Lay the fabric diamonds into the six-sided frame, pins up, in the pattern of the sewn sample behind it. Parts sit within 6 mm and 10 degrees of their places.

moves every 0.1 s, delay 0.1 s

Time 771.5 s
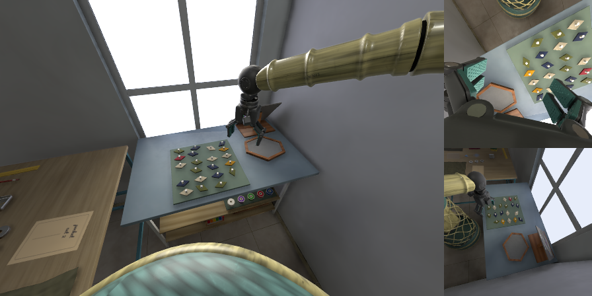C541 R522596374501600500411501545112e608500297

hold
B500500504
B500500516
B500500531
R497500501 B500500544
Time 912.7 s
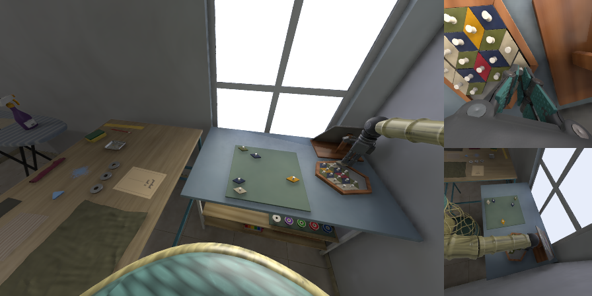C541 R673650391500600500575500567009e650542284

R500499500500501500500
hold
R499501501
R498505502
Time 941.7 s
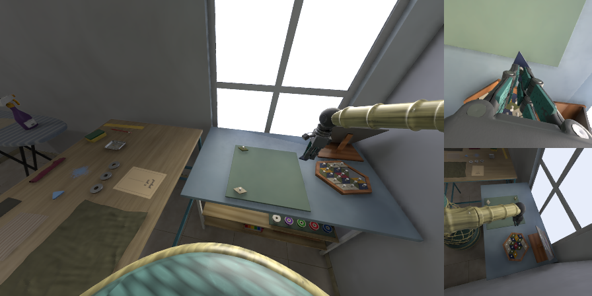C541 R620641393500600500527500596009e640526288

R549499487500490500500
R548499487500490499500
R548500486500490499500
R548500486500490500500
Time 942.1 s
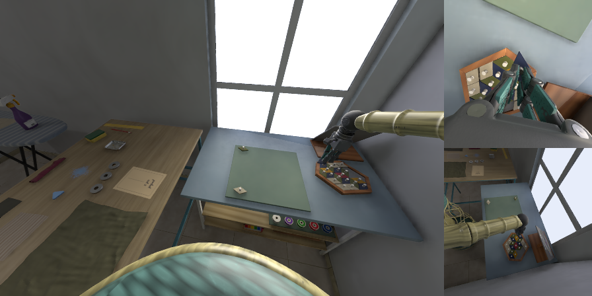C541 R642641387500600500512500599009e649530279

R549500487500490500500
R548501487500490499500
R547504488500490499500e511510487
R545508488500491499500
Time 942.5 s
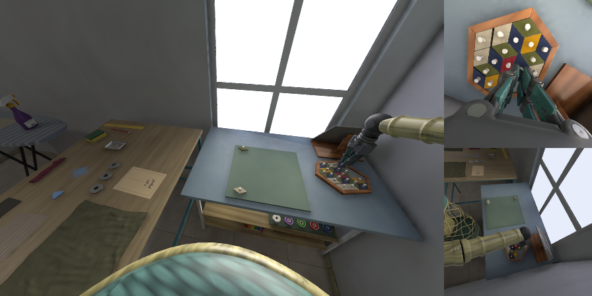C541 R664641381499600500496500600009e657536270

R535513490500491499500
R522517494500492499500
R511515498500494499500
R503510499
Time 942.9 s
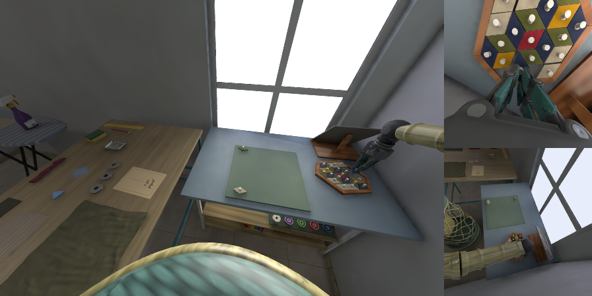C541 R679647377500600500482500598009e661543267

R500504500500499500500
hold
hold
hold
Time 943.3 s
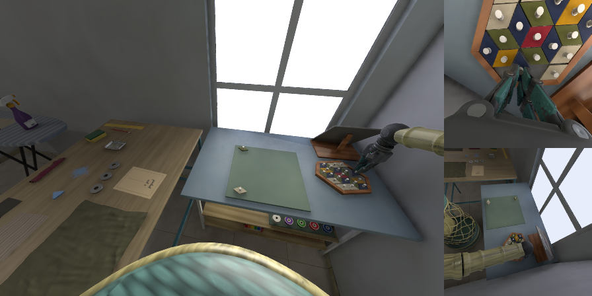C541 R681650377500600500479500598009e661545267

hold
hold
R498503501
R498506502
R499509501
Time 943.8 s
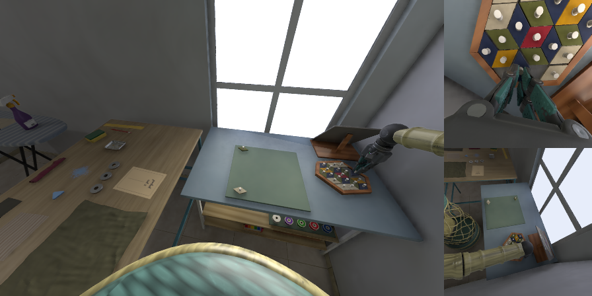C541 R680651377500600500479500598009e661545268

R500508499
R499506499
R498503499
R498501500
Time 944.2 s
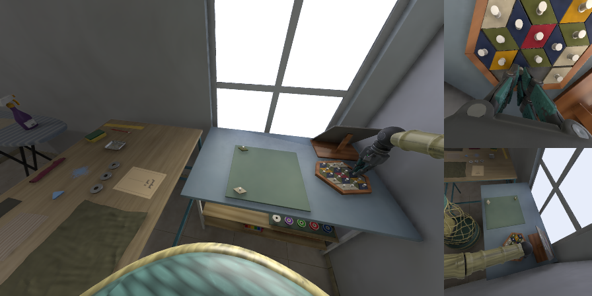C541 R680654377500600500479500598009e661547268

R499500500500500500514
hold
hold
hold
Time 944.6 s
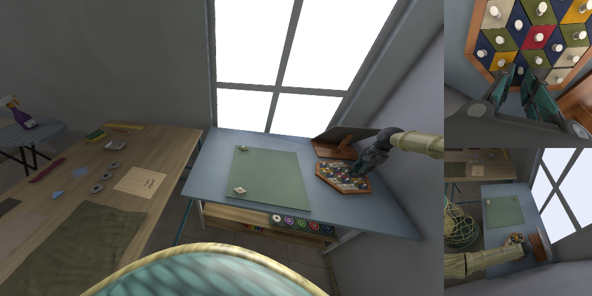C541 R680654377500600500479500598023e661547268

R499498500
R499493500
R498486500
R491479499
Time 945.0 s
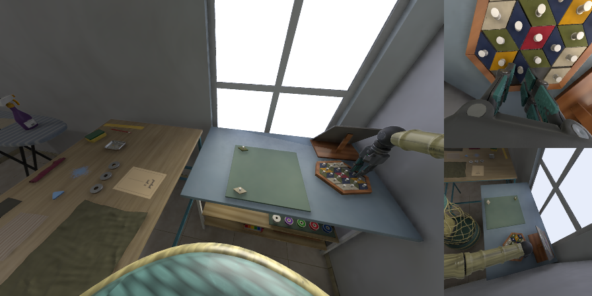C541 R680653377500600500479500598023e661546268

R481476497
R465481495
R451488493e495477495
R446495492e493478498
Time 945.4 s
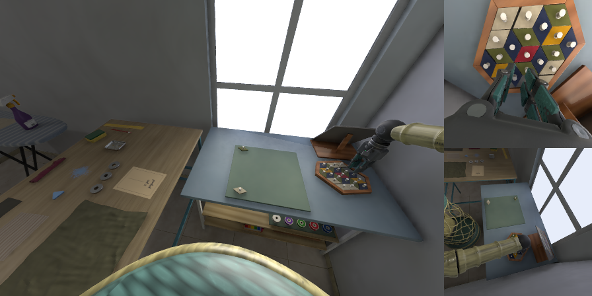C541 R668644375500600500479500598023e661539265

R445498492
R445499492
R445499492
R445500492500501500500
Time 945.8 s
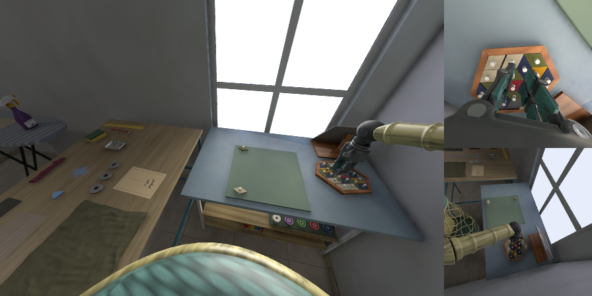C541 R644643371500600500479500598023e658531265

R445499492
R445500492e487486512
R445500492e485486514
R445499492499500501500e484487514
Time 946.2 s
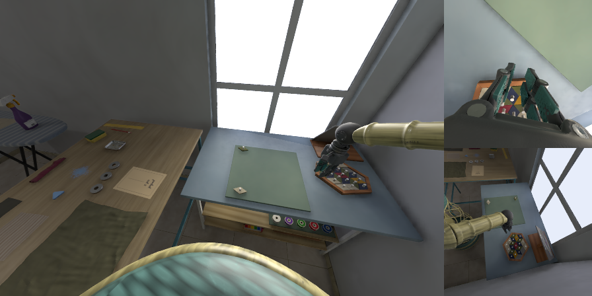C541 R620644368501600500480500598023e653524269

R445499492e483488516
R445499492e482488517
R446500492500501501500e480488518
R446500492
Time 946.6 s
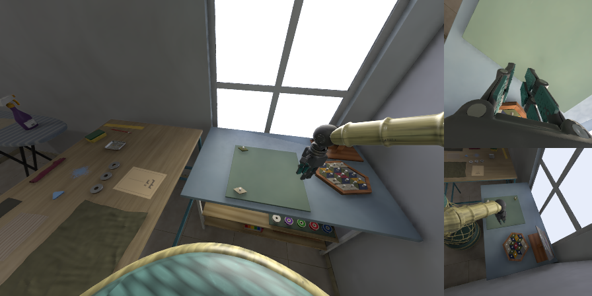C541 R596644364501600500481500598023e645518276

R445499492
R445499492
R446500492
R446500492
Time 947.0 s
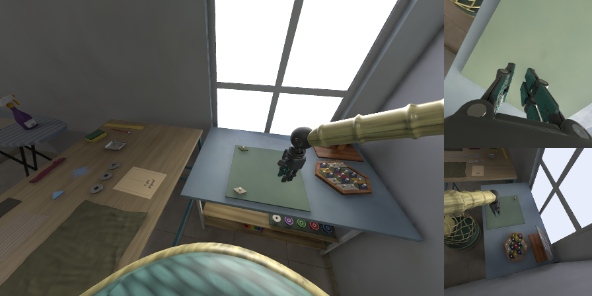C541 R572644361501600500481500598023e634513285

R446499492e467490522
R446499491500501500500
R445500492
R446502492
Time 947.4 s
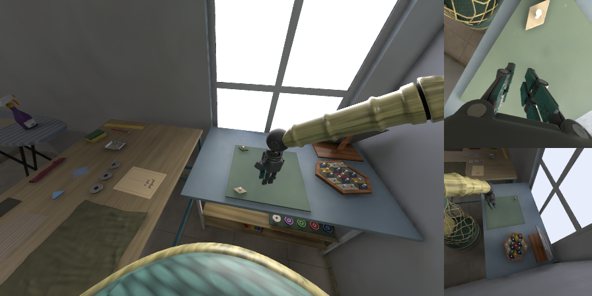C541 R548643357501600500482500598023e619508295

R448504492
R458508493e470500519
R470511495e475503516
R485512498e486505511
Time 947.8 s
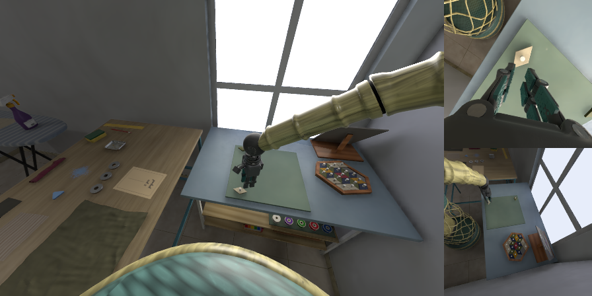C541 R528646354501600500482500598023e604507305

R494510500e493506507
R498506500500500501500e499503503
hold
hold
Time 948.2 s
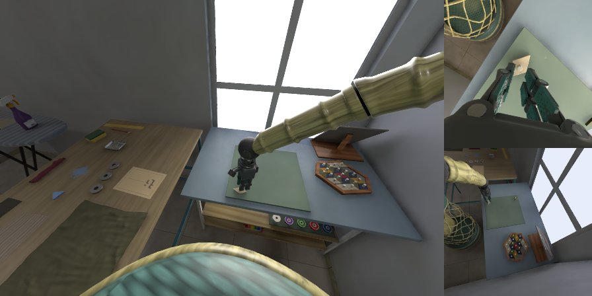C541 R524650354500600500482500598023e599509309

hold
R501504500
R502509499
R501512499
R500511500
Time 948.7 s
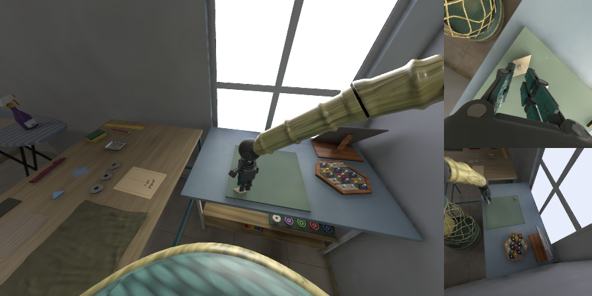C541 R525652354500600500482500598023e600510309

R500507500
R500503500
R500501500
hold
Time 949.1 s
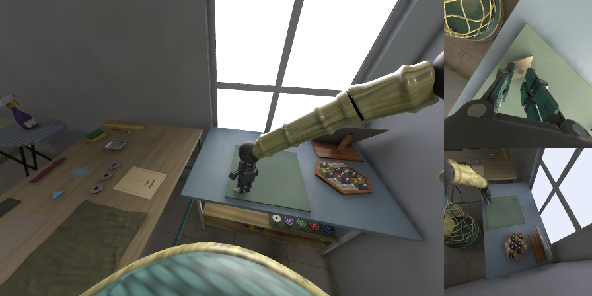C541 R525655354500600500482500598023e599512311

R500500500500501500477
hold
R500500500500500500500
hold
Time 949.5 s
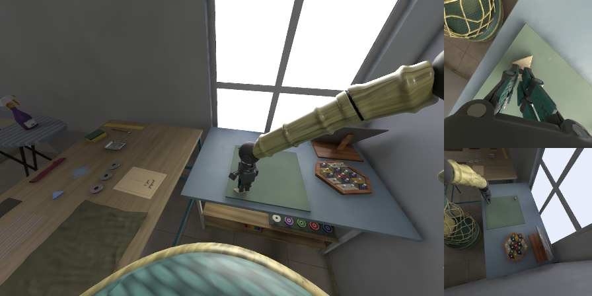C541 R525655354500600500483500599009e599512311

R499499500
R499493500
R501486500
R506478501
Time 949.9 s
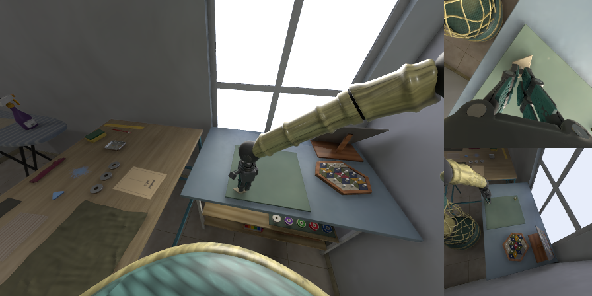C541 R525653354500600500483500598010e599512310

R513473502500501500500
R528475505500502500500e524489478
R542482509500502500500e531494476
R549490510499502500500e535501478
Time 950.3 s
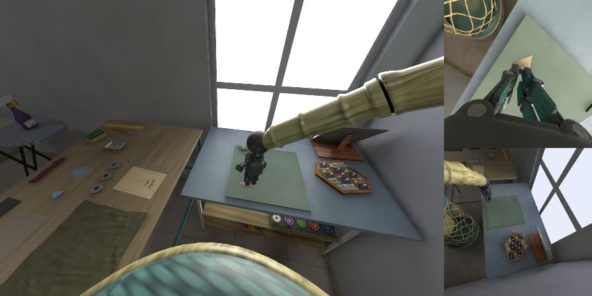C541 R534643355500600500485500599010e607506303

R550496511500502500500e533505480
R551500511500503500500e531506481
R551500510e530507481
R551500510500502499500
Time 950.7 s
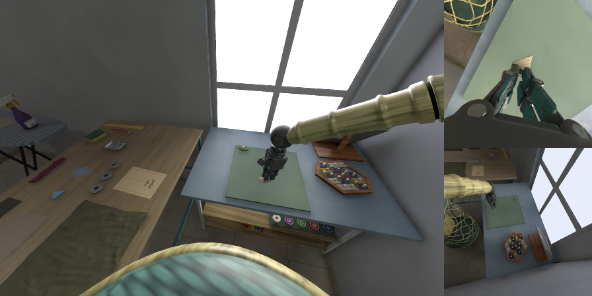C541 R557641360499600500488500599010e622508293

R551501510500502499500
R551500511500502499500
R551500511500503499500
R551499511
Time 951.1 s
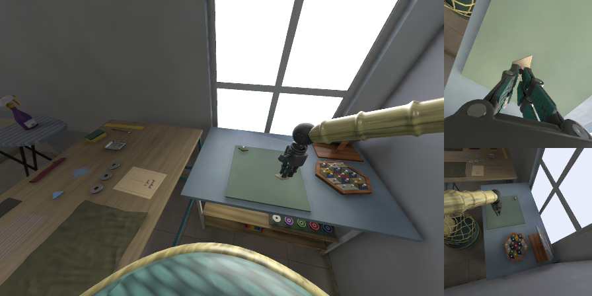C541 R580641364500600500491500600010e634513285

R551500511501502500500
R551501510500502500500e517509485
R550500510500502499500
R550499511500503499500
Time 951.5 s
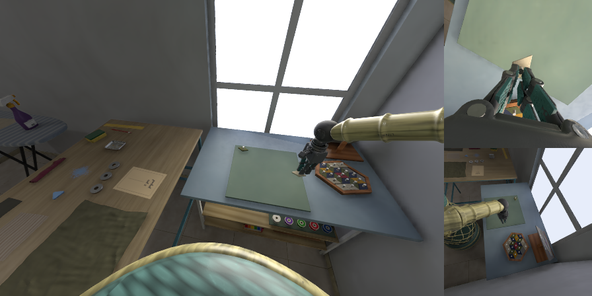C541 R602641369499600499494501600010e644518277

R550500510
R551500510501502499500
R551500510501502499500
R550500511500502499500
